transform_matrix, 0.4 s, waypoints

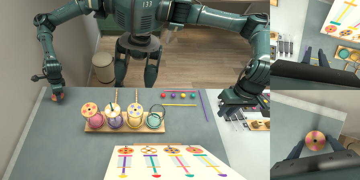R 488 -366 38, 24 -25 -94, -72 -69 0, 83. L 482 461 234, 17 4 -98, 25 -97 0, 24. Base. Camera 770 156 726, -52 -11 -84, -24 97 2
right matrix: 0.650 -0.722 0.238 0.488 -0.679 -0.692 -0.247 -0.366 0.343 -0.001 -0.939 0.038; gripper: 0.083
left matrix: 0.952 0.255 0.171 0.482 0.251 -0.967 0.043 0.461 0.176 0.002 -0.984 0.234; gripper: 0.024
base: 0.000 0.000 0.000

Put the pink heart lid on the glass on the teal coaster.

right matrix: 0.650 -0.721 0.239 0.487 -0.678 -0.693 -0.247 -0.365 0.343 -0.002 -0.939 0.032; gripper: 0.079
